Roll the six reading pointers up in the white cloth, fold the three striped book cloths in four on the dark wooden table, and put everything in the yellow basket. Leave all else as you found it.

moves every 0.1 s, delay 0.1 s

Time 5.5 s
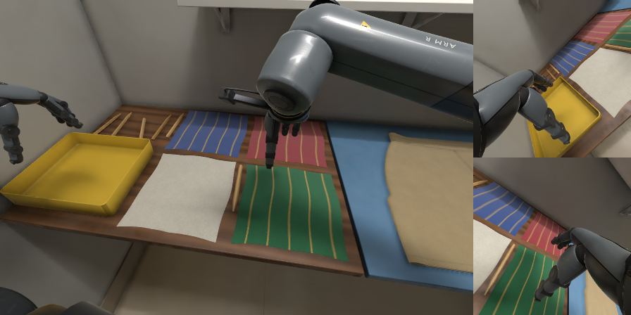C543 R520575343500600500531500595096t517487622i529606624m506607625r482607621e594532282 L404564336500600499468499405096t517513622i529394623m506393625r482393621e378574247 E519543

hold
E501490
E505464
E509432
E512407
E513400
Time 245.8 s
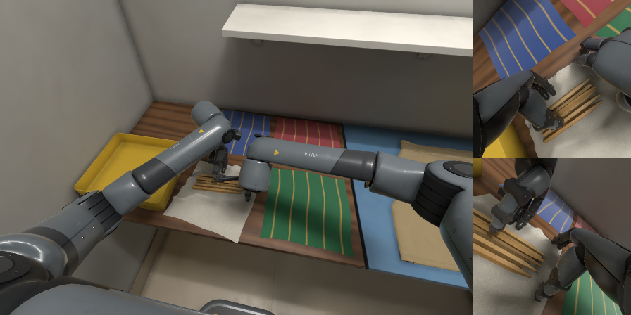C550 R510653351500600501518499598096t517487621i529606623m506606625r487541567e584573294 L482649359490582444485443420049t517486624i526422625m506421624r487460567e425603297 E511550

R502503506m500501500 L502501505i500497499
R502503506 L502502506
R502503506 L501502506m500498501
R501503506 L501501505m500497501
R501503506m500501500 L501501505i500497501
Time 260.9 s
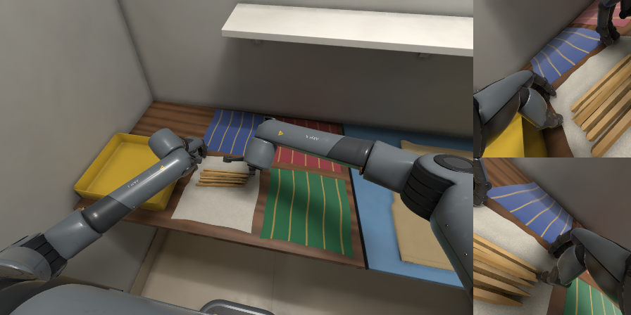C550 R513652367500600501516499599041t517518623i526576625m506576625r487540567e580571296 L463653374500600501471501404042t517482624i526424625m506424625r487460567e405605275 E511550

R503500497501500500500 L503500499501500500500
R503500497501500500500 L503500500
hold
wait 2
R500501500 L500501500
R500503500 L500503500
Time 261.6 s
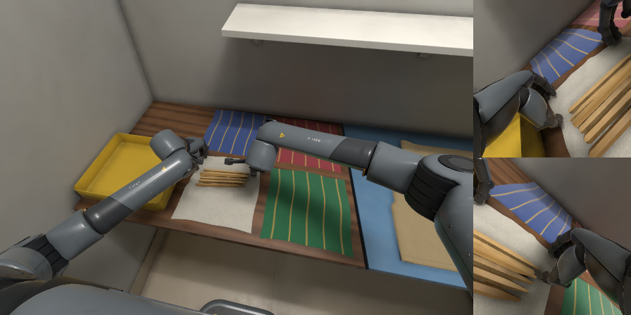C550 R514652366501600502515498599041t517518623i526576625m506576625r487540567e582571295 L464653373500600502471502404042t517482624i526424625m506424625r487460567e405606275 E511550

R500505500 L500505499
R500506500 L500507500
L500507500
hold
R501507501t501499501
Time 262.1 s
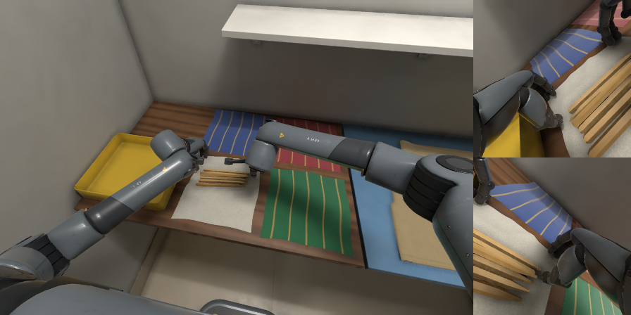C550 R514653366500600502515498599041t516518623i526576625m506576625r487540567e581571296 L464654374500600502471502404042t517482623i526424625m506424625r487460567e406606276 E511550

L500508500
R501506500t501499501
L500507500
hold
Rt501498500 Lt501501501
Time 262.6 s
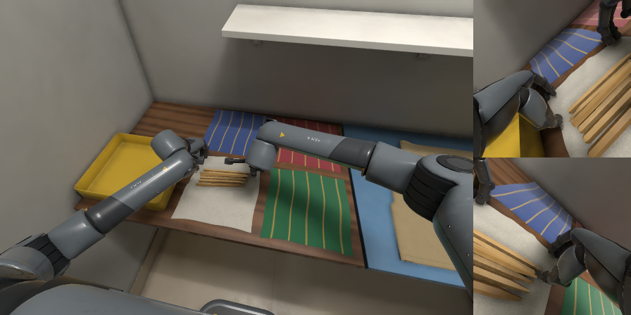C550 R514653366500600502515498599041t516519624i526576625m506576625r487540567e581571296 L464654374500600502471502404042t516482623i526424625m506424625r487460567e406606276 E511550

Rt501498500
hold
Rt501497501
hold
R500507500
R500507500499500500500 L499508500499500500500
Lt502501500
L500508500499500500500
R500507500
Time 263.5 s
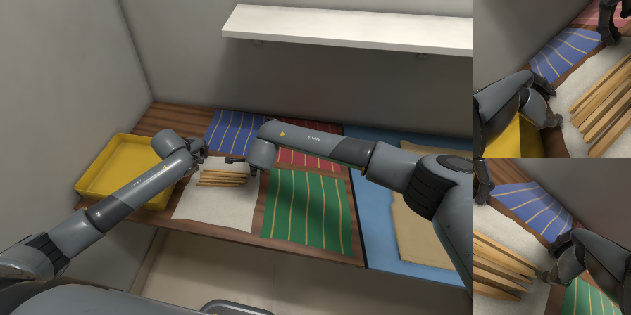C550 R514653366500600501515499599041t517518624i526576625m506576625r487540567e581571296 L464654374500600501471501404042t516482624i526424625m506424625r487460567e406606276 E511550

Rt502497500
hold
Rt502497500
R500507500
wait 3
R500507500499500500500 L500508500499500500500
L500508500498500500500
R500507500499500500500
